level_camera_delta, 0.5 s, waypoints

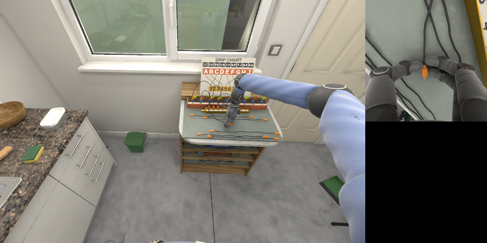R 332 854 776, -1 100 0, 54 0 84, 8, tips 0 -19 159, 15 7 160, -15 15 160. Base. Camera 1711, 0 73 68, 100 0 0

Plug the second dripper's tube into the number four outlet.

R500474500500500500492t500508497i500496498m500495498 B500500500
